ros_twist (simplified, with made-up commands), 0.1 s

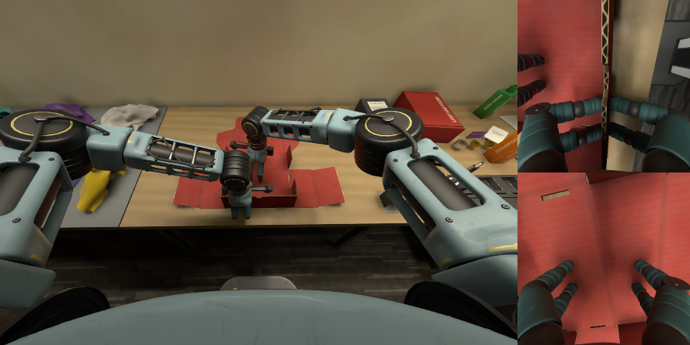R 520 -2 16, 0 0 -100, 98 -18 0, 81, tips 19 -48 131, 19 49 131, -19 49 131, -19 -48 131. L 377 48 24, 9 0 -100, -100 0 -9, 3, tips 19 13 106, 19 -6 103, -19 -6 103, -19 12 105. Base. Head -1 56. Camera 119 -1 586, 56 -1 -83, -1 -100 0

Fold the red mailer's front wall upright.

right_twist: {linear: {x: 0.000, y: 0.000, z: 0.000}, angular: {x: 0.00, y: 0.00, z: 0.00}}
right_gripper: {position: 0.080}
right_thumb: {thumb_x: 0.000, thumb_y: 0.000, thumb_z: 0.000}
right_index: {index_x: 0.000, index_y: 0.000, index_z: 0.000}
right_middle: {middle_x: 0.000, middle_y: 0.000, middle_z: 0.000}
right_ring: {ring_x: 0.000, ring_y: 0.000, ring_z: 0.000}
left_twist: {linear: {x: -0.016, y: 0.001, z: -0.026}, angular: {x: 0.00, y: 0.00, z: 0.00}}
left_gripper: {position: 0.000}
left_thumb: {thumb_x: 0.000, thumb_y: -0.027, thumb_z: -0.006}
left_index: {index_x: 0.000, index_y: 0.031, index_z: -0.010}
left_middle: {middle_x: 0.000, middle_y: 0.026, middle_z: -0.009}
left_ring: {ring_x: 0.000, ring_y: -0.033, ring_z: -0.007}
cmd_vel: {linear: {x: 0.000, y: 0.000}, angular: {z: 0.00}}
head: {pan: 0.00, tilt: 0.00}
